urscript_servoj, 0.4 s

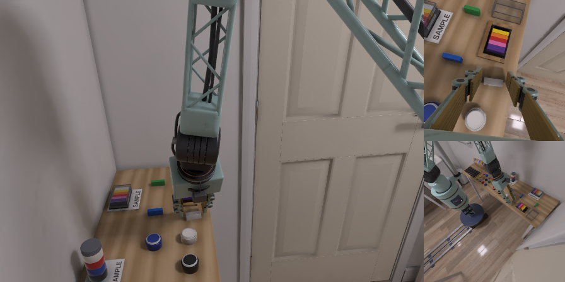R joints -38 41 127 -133 20 162, 667 388 40, 49 6 -87, 13 -99 0, 58. Torso joints 148. Camera -65 392 618, 89 -8 -44, -11 -99 -3
servoj([-0.6625, 0.7177, 2.2236, -2.3275, 0.3570, 2.8352])
rq_move(170)
set_torso([0.148])

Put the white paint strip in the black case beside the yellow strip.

servoj([-0.6612, 0.7105, 2.2246, -2.3177, 0.3529, 2.8234])
rq_move(196)
